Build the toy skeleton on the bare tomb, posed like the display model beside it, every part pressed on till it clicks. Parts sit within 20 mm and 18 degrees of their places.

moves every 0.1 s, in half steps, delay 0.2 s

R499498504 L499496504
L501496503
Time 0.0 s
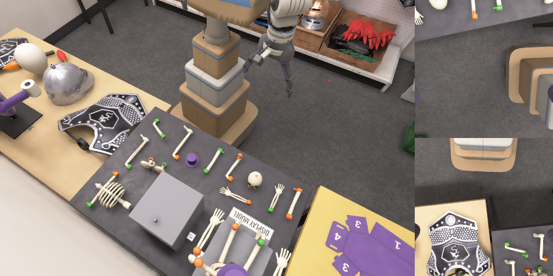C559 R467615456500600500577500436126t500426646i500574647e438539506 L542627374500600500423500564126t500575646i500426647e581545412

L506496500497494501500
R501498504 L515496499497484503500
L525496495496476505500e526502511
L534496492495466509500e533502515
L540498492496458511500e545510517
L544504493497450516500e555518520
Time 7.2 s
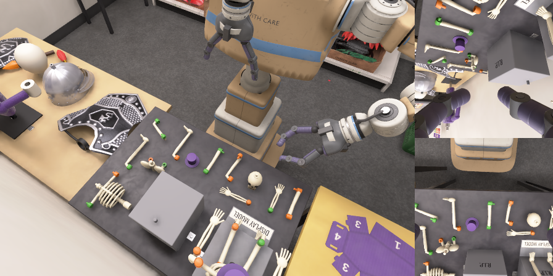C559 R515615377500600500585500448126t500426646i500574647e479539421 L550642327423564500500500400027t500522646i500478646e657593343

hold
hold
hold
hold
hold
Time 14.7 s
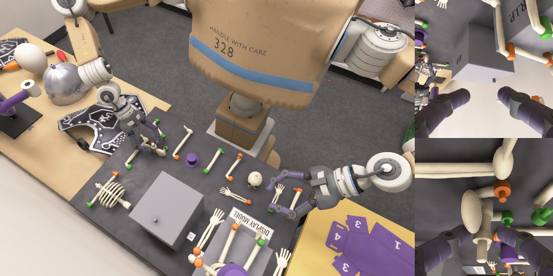C559 R450695358547581465560500580024t500479646i500520647e403602424 L540643295423564499501500400028t500522646i500478646e646593313

Rt500505500i500494500
Rt500505500i500494500
Rt500503499i500496498
Rt500507497i500488495
R502494501t500512494i500481491
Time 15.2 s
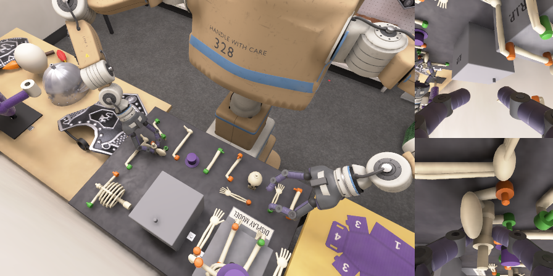C559 R451697358547581465560500580012t500485647i500514648e404603423 L540643295423564499501500400028t500522646i500478646e646593313

R502480501t500513494i500480491
R497460501t500513494
R489444503i500480491
R477434499499500502500t500512495
R459432476498500506500
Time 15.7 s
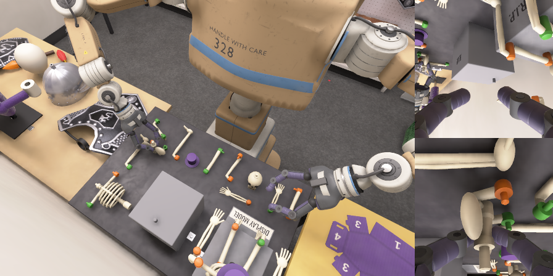C559 R450692358547581464561500580009t500487646i500513647e403600425 L540643295423564499501500400028t500522646i500478646e646593313

R447436449499500508500
R446440426501502511500
R455444412503504511500
R470446406501506509500e526464420
R482444401500506506500
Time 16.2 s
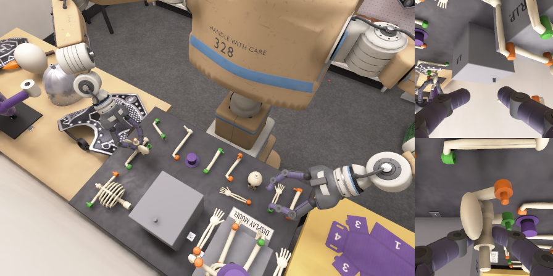C559 R439676348542583464561504579009t500487646i500513647e403591423 L540643295423564499501500400028t500522646i500478646e646593313

R496444402501506504500
R512444399499508504500
R528446402497508501500
R540452408499508497500
R556458413497508495500
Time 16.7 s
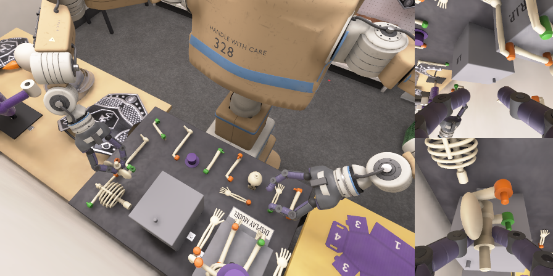C559 R435661320535586463565506576009t500487646i500513647e412582401 L540643295423564499501500400028t500522646i500478646e646593313

R566462419498506493500
R571472431498506493500
R574480440496504492500
R565490456498504493500
R559498467498502493500
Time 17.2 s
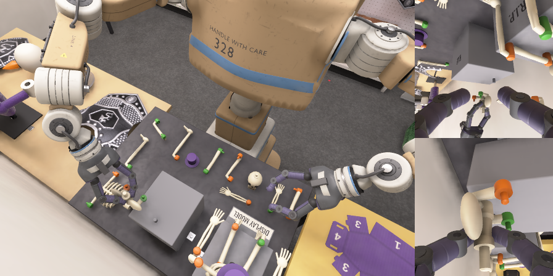C559 R451651296537584460570503572009t500487646i500513647e430581381 L540643295423564499501500400028t500522646i500478646e646593313

R540512481
R519522494
R506516500498502499500
hold
hold
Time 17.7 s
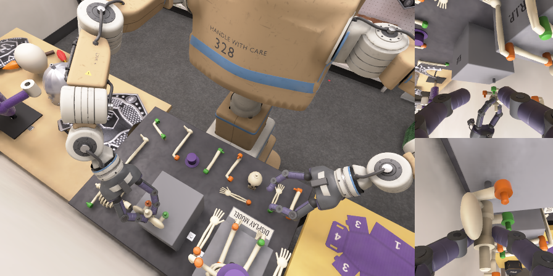C559 R464652287541582459571500571009t500487646i500513647e441585373 L540643295423564499501500400028t500522646i500478646e646593313

hold
hold
hold
R499496508
hold
hold
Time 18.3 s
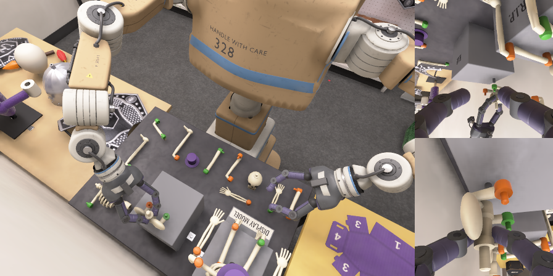C559 R464653286540581458571501570009t500487646i500513647e440586373 L540643295423564499501500400028t500522646i500478646e646593313

hold
R499506504506500496500
R501512504509500490500
R503512505
R502510507
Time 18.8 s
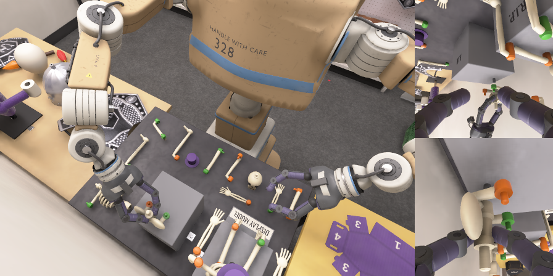C559 R464654287542581460571498570009t500487646i500513647e441586373 L540643295423564499501500400028t500522646i500478646e646593313

R498504506500500500500
hold
hold
hold
hold
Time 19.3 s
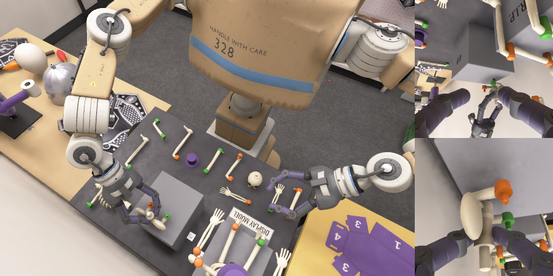C559 R464656287544581462571494570009t500487646i500513647e444589371 L540643295423564499501500400028t500522646i500478646e646593313

Ri500479490
R502496507
hold
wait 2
R500502506
R500504506
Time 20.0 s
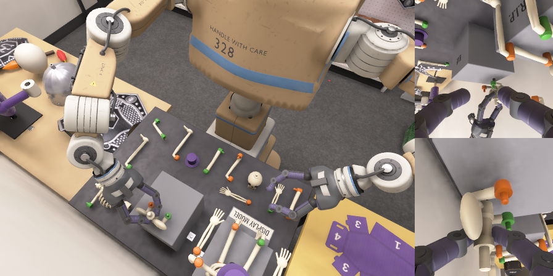C559 R465656287544581462571494570009t500487646i500513647e444588371 L540643295423564499501500400028t500522646i500478646e646593313

R500504506
R498504506
R500506506
R500504506
R500500506
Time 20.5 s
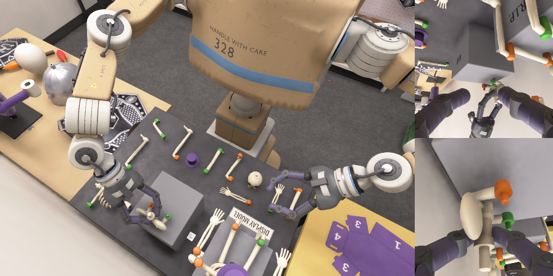C559 R464658287544581462571494570009t500487646i500513647e444589371 L540643295423564499501500400028t500522646i500478646e646593313

hold
hold
R500502506
R500506506
R501508504
R501508504
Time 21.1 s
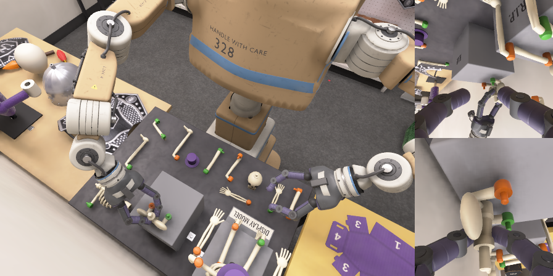C559 R464659287544581462571494570009t500487646i500513647e444590371 L540643295423564499501500400028t500522646i500478646e646593313

hold
hold
hold
Rt500506498i500489496
Rt500499500i500499500
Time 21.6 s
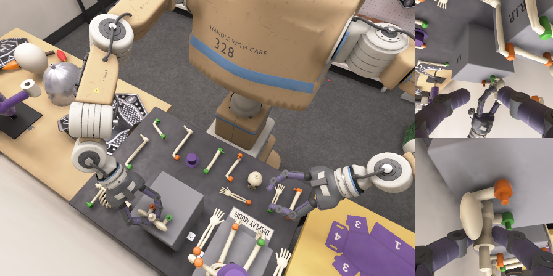C559 R464661287544581462571494570009t500487646i500513647e445592371 L540643295423564499501500400028t500522646i500478646e646593313

Rt500498500i500502500
Rt500496500i500504500
Rt500492500i500509500
Rt500492500
Rt500495500i500506500
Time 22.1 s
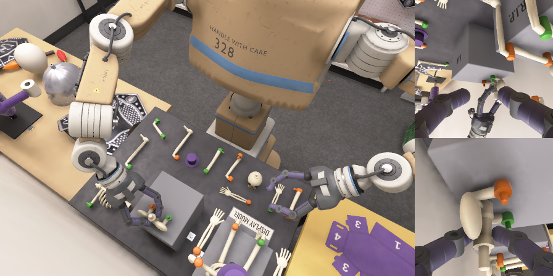C559 R464661287544581462571494570015t500484646i500516647e445592371 L540643295423564499501500400028t500522646i500478646e646593313

Ri500502500
R497490510
R488476517
R488462517500504500500
R499456510497514501500
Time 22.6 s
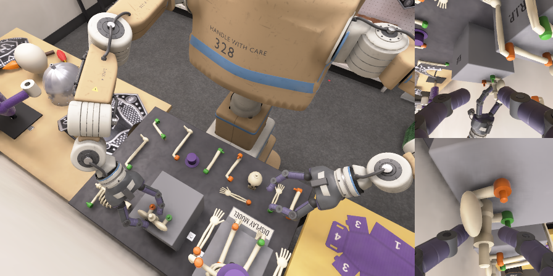C559 R464660287544581462571494570029t500477646i500522647e444591371 L540643295423564499501500400028t500522646i500478646e646593313

R510452503497520503500
R511452499494520504500
R511460499494516504500
R504480501
hold
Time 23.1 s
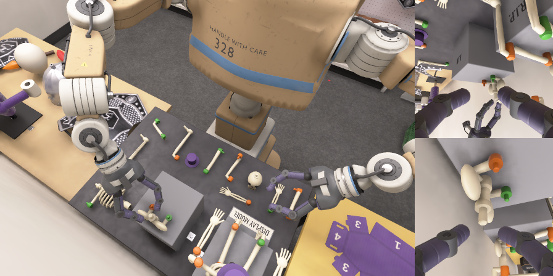C559 R464649288535581453581499559029t500477646i500522647e436584376 L540643295423564499501500400028t500522646i500478646e646593313

hold
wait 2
R501500504t500505500i500494500
R501502504
R499504504t500505500i500494500
R499502504t500505500i500494499
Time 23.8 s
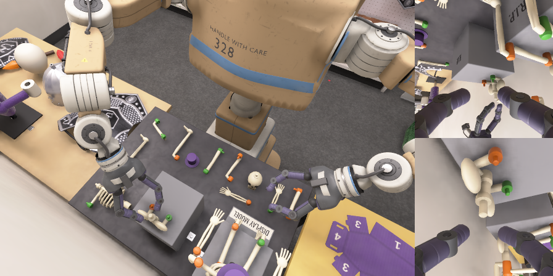C559 R465648287534581452582499558027t500478646i500522647e435583377 L540643295423564499501500400028t500522646i500478646e646593313

R501502504t500505500i500494499
R501504504t500505500i500494500
R499504504t500505500i500495500
R499502504t500505500i500495500
R501502504t500505500i500495500
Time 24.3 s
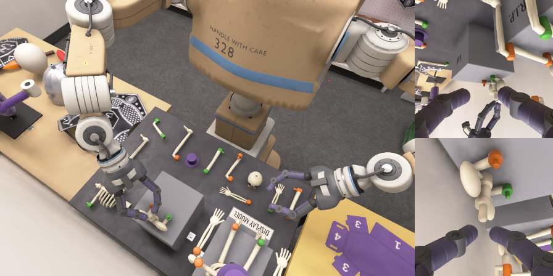C559 R465649287534581453582499558010t500486646i500512646e435584377 L540643295423564499501500400028t500522646i500478646e646593313

R501504504t500505500i500495500
R501508504t500501500i500499500
R499512504t500510495i500485492
R499514504t500523486i500467478
R500518506t500519490i500472484
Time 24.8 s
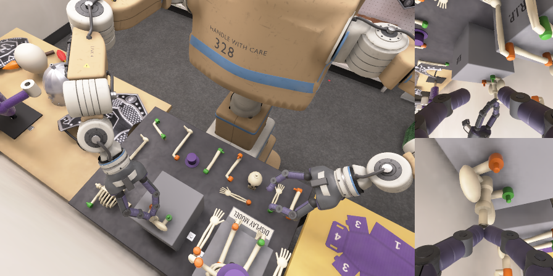C559 R465651287534581452582499558000t500492646i500507647e435585377 L540643295423564499501500400028t500522646i500478646e646593313

R500524506t500516493i500476487
R498530506502502501500t500516492i500475486
Ri500474485
R500528506t500517491i500472484
R500528506504500501500i500471483
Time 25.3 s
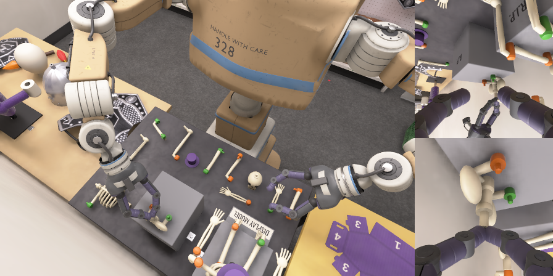C559 R465652287534580451582500558000t500495644i500506646e435586377 L540642295423564499501500400028t500522646i500478646e646593313

Rt500518490i500470482
Rt500519489i500469481
hold
R499534508t500520488i500467479
R499538508
Rt500521488i500466478
Rt500517491i500471483
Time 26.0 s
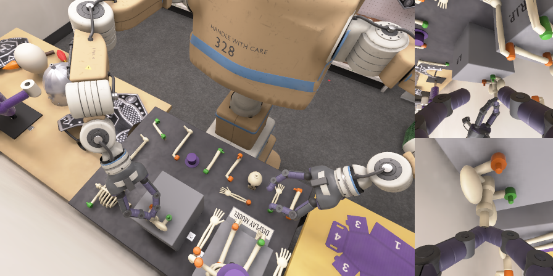C559 R465652287534579450582501558000t500496644i500506645e435587377 L540643295423564499501500400028t500522646i500478646e646593313

Rt500513494i500476488
Rt500509497i500482492
R498532508t500507498i500485494 L495502503499502497500t500505500i500495500
R498500508502500501500t500501499i500492496 L481520513494514492500
R494466511501500498500t500491501i500505499 L463538524490526486500
R475452525499502496500t500484501i500515500e468468527 L450552536485538481500
R457456549498502493500t500485501i500516501 L447560552482546477500
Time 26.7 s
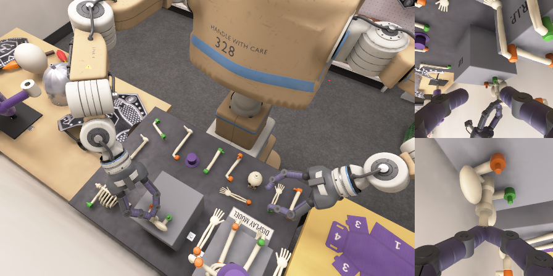C559 R465652287534580450582501558000t500494645i500506646e434586377 L538645296425566502496498400034t500526646i500475647e643594310

R439468571497504491500t500490501 L448566563480552477500
R431478583497504489500 L452566564478554476500
R434484594495504490500 L456562564478556478500
R437488604494504492500 L460558565477558480500
R446494609492504491500 L464552566476558482500
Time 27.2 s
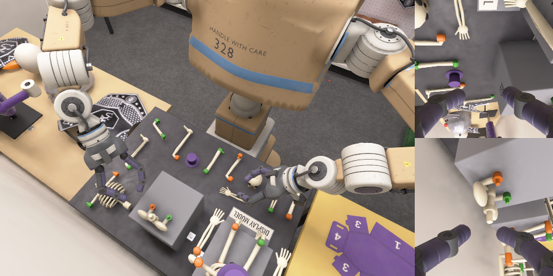C559 R452643300538576447583497555026t500478646i500521646e418582393 L525663309445581519453488413037t500527646i500473647e618597296

R453498611492504493500 L470548566478556482500
R464504617491506495500e469514627 L475544565478556484500
R475508616490506497500e478518632 L476538566477558486500
R489508610490506499500e493524624 L479534565477560488500
R498508602492506499500 L482530563478560489500
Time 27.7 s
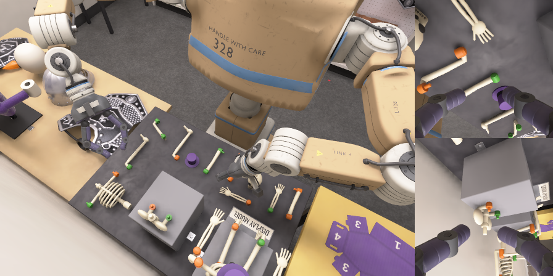C559 R438642329539569439586496550027t500478646i500522646e403586428 L516678327472593523412485455037t500527646i500473647e584599293

R505508588494504500500 L484526562478560489500
R509506570496504501500 L487522561478558491500
R508502540 L488516557479554493500
L490512551481552494500
L493506542485544495500
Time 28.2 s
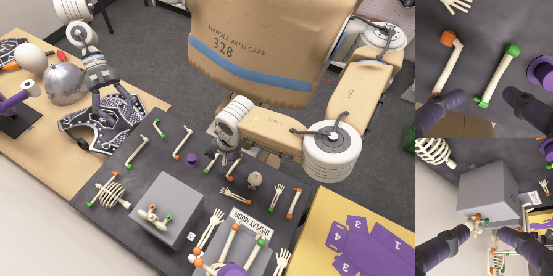C559 R436644355535564432589500545027t500478646i500522646e404592458 L511687344494599512401492512037t500527646i500473647e554598305

L493502535489536496500
L497500522492520499500
L501498509497506501500
L504498501
hold
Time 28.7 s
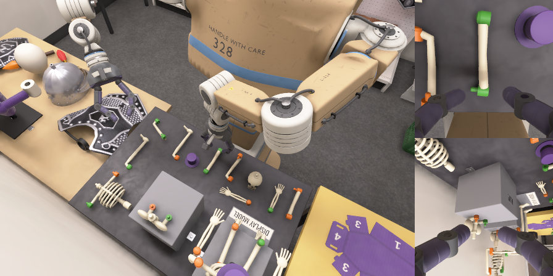C559 R437644357535564432589499545028t500478646i500522646e405592459 L508689354500600500412500547037t500527646i500473647e539597318

hold
hold
R504498499 L504498501
L504498499
R503498499 L505498497
L504498499
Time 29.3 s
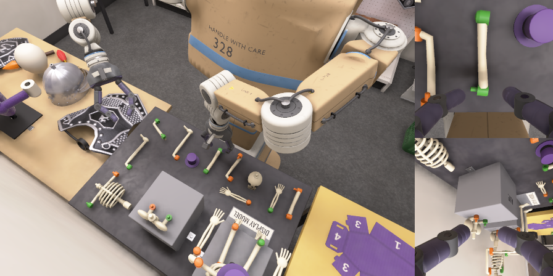C559 R437644356535564432589499545028t500478646i500522646e405592459 L509689354500600500412500548037t500527646i500473647e539597318

hold
hold
L503522503t500495500i500505500
L503546505
L501548503t500495500e494526511
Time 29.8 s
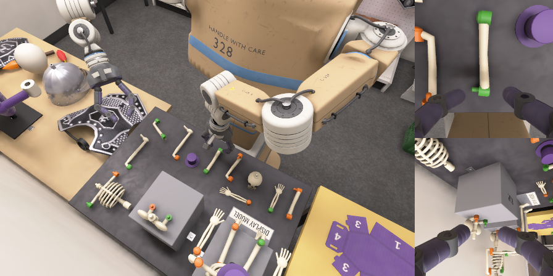C559 R437644356535564432589499545028t500478646i500522646e405592459 L509690354500600500412500548037t500527646i500473647e540597317

L502542501t500495500i500505500
L502532501t500495500i500505500
L504522501t500495500i500505500
L504510501t500495500i500505500
Lt500495500i500505500
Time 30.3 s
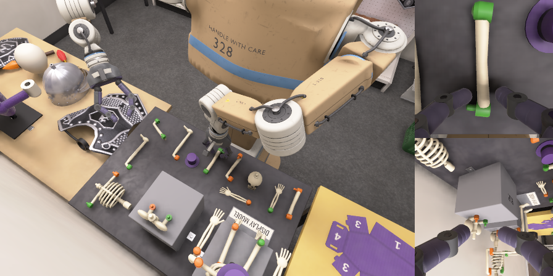C559 R437644356535564432589499545028t500478646i500522646e405592459 L509702354500600500412500548021t500519646i500481647e539604320

L502498501t500495500i500505500
Lt500495500i500505500
Lt500495500i500505500
Lt500497499i500505498
L504496499t500493496i500512494
L502482501t500488494i500519491
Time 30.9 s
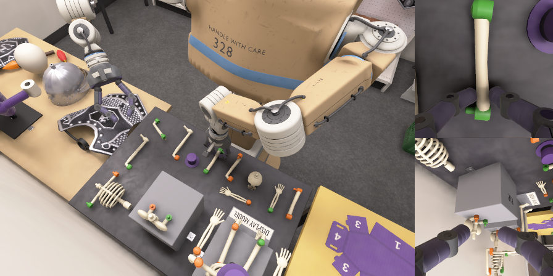C559 R437644356535564432589500545028t500478646i500522646e405592459 L509703354500600500412500548010t500512647i500486647e539605320

L502464501500498500500t500487494i500519491
L501456496500486500500
L500458487503472499500
L498466480503458499500
L497474476505448497500
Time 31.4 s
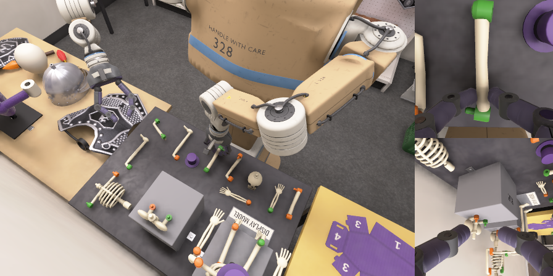C559 R437644356535564432589499545028t500478646i500522646e405592459 L509697354500600500410500544007t500511646i500487646e539601319

L495476475505442497500
L495476475505438497500e511480487
L495474477505438497500e511472487
L493472477507436498500e516470484
L493472477507438498500e516480484
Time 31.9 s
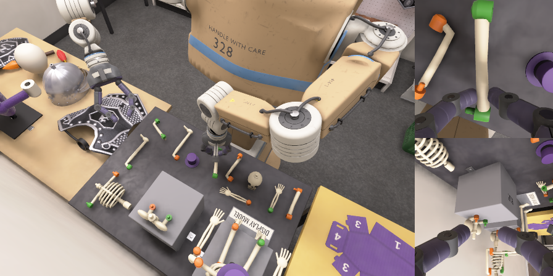C559 R437644356535564432589499545028t500478646i500522646e405592459 L507689348501600505400501496007t500511646i500487646e543598314

L493470475507440498500e518488483
L495468477507438498500e518490483
L495466477508438496500e515478486
L493464477508438496500e516478488
L492464479509440497500e519488485
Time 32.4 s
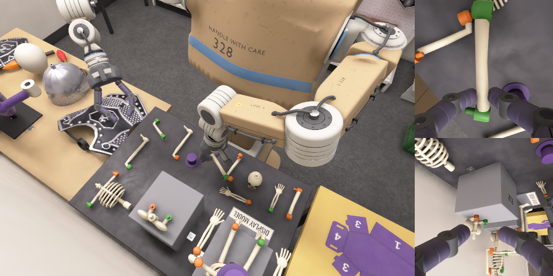C559 R437644356535564432589499545028t500478646i500522646e405592459 L504682341498599511420505441007t500511646i500487646e549592309

L492462479511438497500e523490487
L494462479510440495500e517482487
L494460479512438495500e520476490
L492458480512438495500
L494454481515440494500
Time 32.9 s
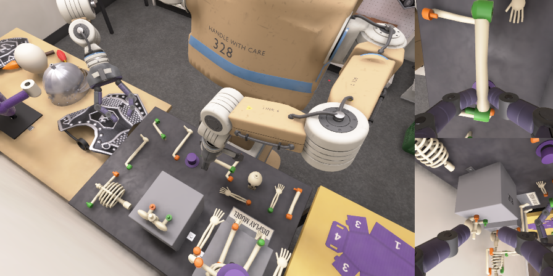C559 R437644356535564432589499545028t500478646i500522646e405592459 L502672335493598518466515407007t500511646i500487646e554587305

L494454479515442494500
L495458482515444494500e517480493
L497460484512448495500e516476495
L495464488512458495500e515484494
L499470491511466497500e512494495
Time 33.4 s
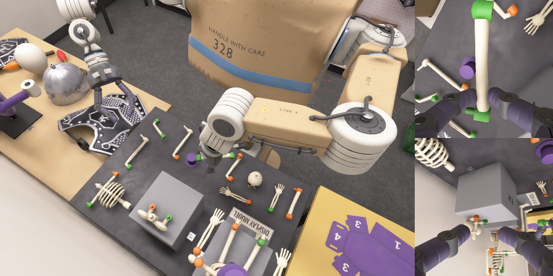C559 R437644356535564432589499545028t500478646i500522646e405592459 L499660329486596525522527406007t500511646i500487646e560583302

L500480494507480498500e505500497
hold
L503498503500500500500
hold
hold
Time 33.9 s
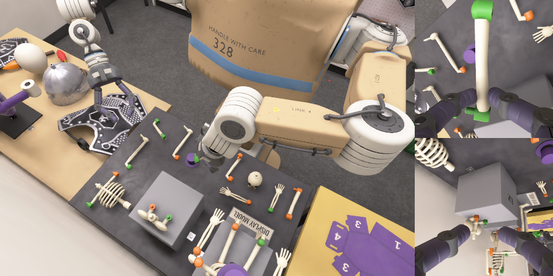C559 R437645356535564432589499545028t500478646i500522646e405592459 L498655327482594528546533418007t500511646i500487646e563581300

R530504499505502491500t500493500i500506500
R560510496513504479500i500507500
R580514494520506471500
R590518494524508464500i500503500
R598518490528508459500
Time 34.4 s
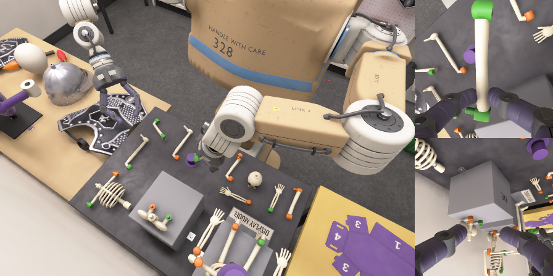C559 R443646356539564434589491544036t500473646i500526646e404592456 L498655327482594528546533417007t500511646i500487646e563581300

R605516488533508456500e492508420
R607514482536508455500e497510411
R602512478538508455500e504518409
R601510474540508456500e513524403
R603506468541508459500
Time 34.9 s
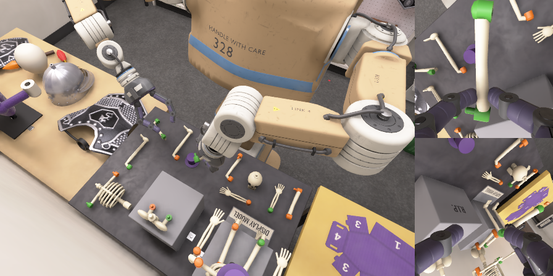C559 R470651352559562449580446528041t500471646i500528646e402595436 L498655327482594528546533417007t500511646i500487646e563580300

R595502468540506462500 L502496501
R586500469534506467500
R573498471530504472500
R558496477524502478500
R535496488513502487500
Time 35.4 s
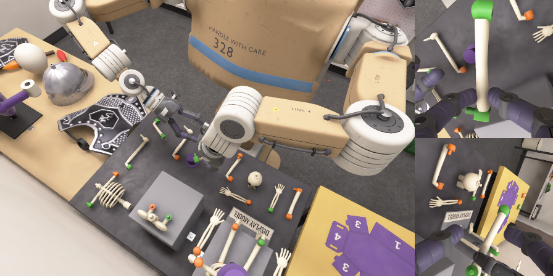C559 R497653344578552466554416497041t500471646i500528646e407602411 L497655327482594528546533417007t500511646i500487646e563580301

hold
hold
hold
R502498501
hold
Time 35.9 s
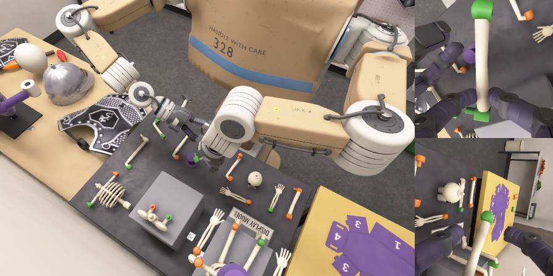C559 R505653341583547470545412486041t500471646i500528646e411606404 L498654327482594528546533417007t500511646i500487646e563580301

R509502499497500495500t500505500i500495500
R523508495490502484500
R532514493488504484500t500505500
R532514492492504491500t500505500i500495500e514528488
R531510489t500505500i500496500
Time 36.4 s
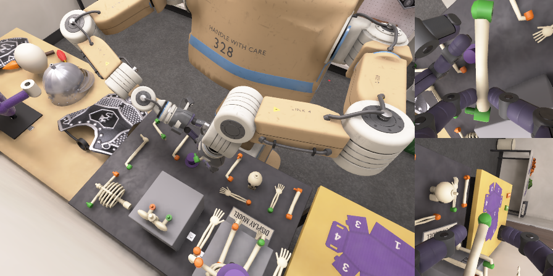C559 R508654340586539468538408490033t500475646i500525646e412610405 L498655327482594528546533417007t500511646i500487646e563580301

R526508490t500505500i500496500
R518504495t500505500i500496500
R510500501500500500500t500505500i500496500
Rt500505500i500496500
Rt500505500i500496500
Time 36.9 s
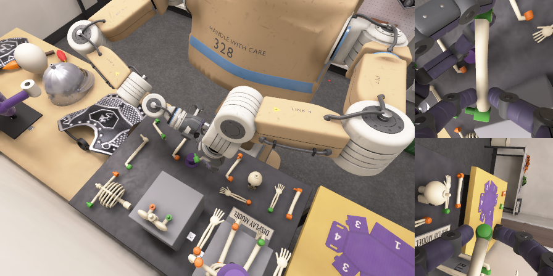C559 R514657337587537466536407491020t500482646i500519646e416615401 L498654327482594528546533417007t500511646i500487646e563580301

Rt500505500i500496500
R502498501t500501500i500499500
Rt500504498i500492497
Rt500509495i500485493 Lt500494497i500510496
Rt500512494i500480491 Lt500499500i500501500
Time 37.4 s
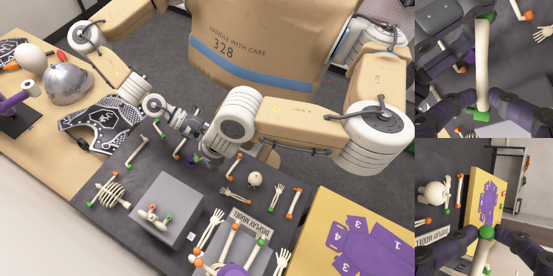C559 R514657337587536466536407491014t500486646i500517647e416615401 L498655327482594528546533417007t500511646i500487646e563581301

Ri500482492 Lt500502500i500498500
Rt500512495 Lt500504500i500496500
Lt500510500i500492500
Ri500482493 Lt500510500i500492500
Lt500507500i500495500
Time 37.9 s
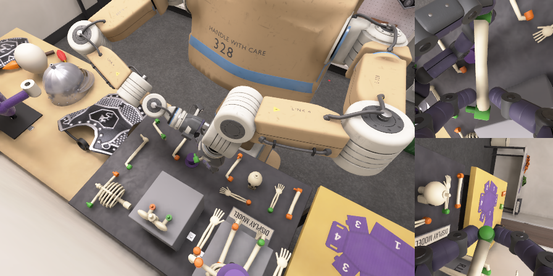C559 R514657337587537466536407491010t500488645i500515645e416615401 L498655327482594528546533417013t500514646i500484646e563581301

Lt500502500
L504490499
L508474494
L514464483499502504500e520474496
L520462471498506512500e542474488
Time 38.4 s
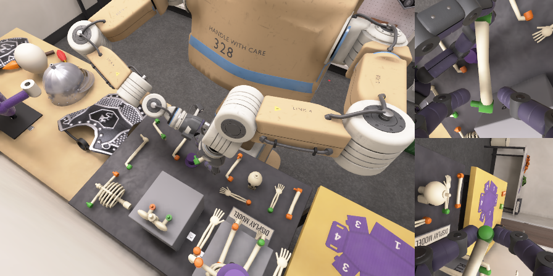C559 R514657337587536466536407491010t500487645i500514646e416615401 L498653327482594528546533417027t500522646i500478647e563580300

R501498498497498503500 L532472454499512523500
R500498494491496510500 L546488435496518537500
R500498487482492517500 L562498426492520546500
R497496482476488524500 L577500426484520549500
R494496479470484528500 L586500437476518549500
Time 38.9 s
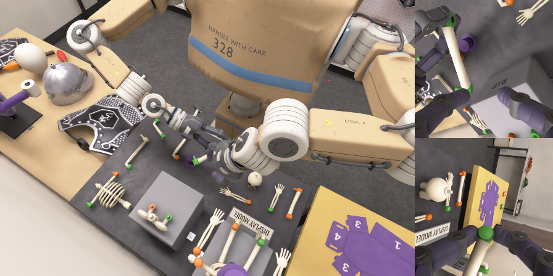C559 R513657336586539466540408497010t500487645i500514646e416614400 L506647314465589528529539412027t500522646i500478647e580578295

R492496474464482533500 L591498446470514547500
R488496471462480538500 L590492456468508540500
R483496469459476541500 L587490465464504534500
R483496469459474541500e519446466 L579488477464502526500
R481496469462476540500e520446471 L568486486469500519500
